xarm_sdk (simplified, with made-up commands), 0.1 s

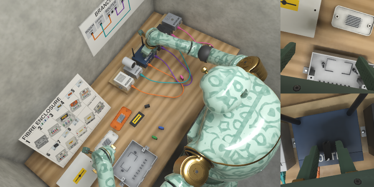R 627 -247 100, 35 1 -94, 5 -100 1, 31. L 416 385 158, 27 0 -96, 0 -100 0, 110. Base. Camera 39 397 1303, 34 -30 -89, -81 -58 -11
right.set_servo_cartesian([626.7, -246.6, 100.2, 179.6, -20.2, 3.2])
right.set_gripper_position(239)
left.set_servo_cartesian([416.4, 385.3, 157.7, 180.0, -15.4, 0.0])
left.set_gripper_position(850)
base.move(0.0, 0.0, 0.0)

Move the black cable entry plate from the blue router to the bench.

right.set_servo_cartesian([626.2, -246.3, 100.5, 179.7, -20.2, 3.1])
right.set_gripper_position(62)
base.move(0.1, 0.0, 0.0)
